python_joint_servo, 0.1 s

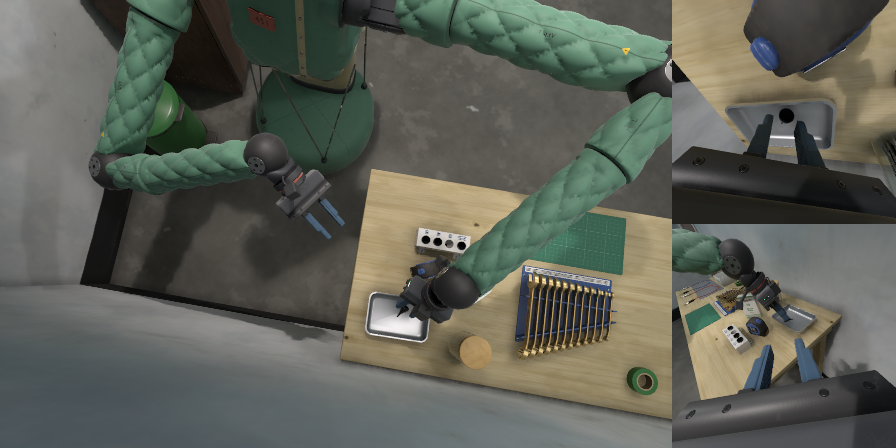R joints 64 17 -64 129 -145 68 41, 590 238 166, 48 78 -40, 86 -52 2, 31. L joints -37 112 25 114 102 -45 14, 724 460 37, 34 -24 -91, 35 93 -11, 31. Torso joints 468. Camera 694 274 1002, -13 -4 -99, -24 97 0
right.servo_j([1.118, 0.289, -1.121, 2.245, -2.533, 1.188, 0.717])
right.gripper.move(0.031)
left.servo_j([-0.643, 1.963, 0.434, 1.984, 1.780, -0.791, 0.236])
left.gripper.move(0.031)
torso.move(0.468)

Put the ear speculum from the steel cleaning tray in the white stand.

left.servo_j([-0.654, 1.968, 0.428, 1.983, 1.769, -0.778, 0.250])
